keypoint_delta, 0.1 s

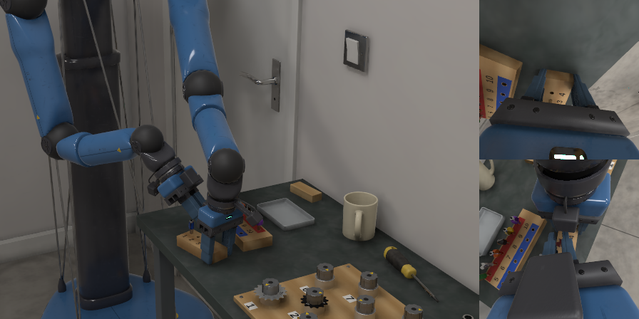R -70 810 1618, 61 72 -33, -49 0 -87, 14. L -45 872 1577, -10 99 10, -73 0 -68, 49. Camera 1671, 0 38 93, 100 -1 0

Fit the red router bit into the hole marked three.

R500505500494500488507500512 L500500500507500507493500493
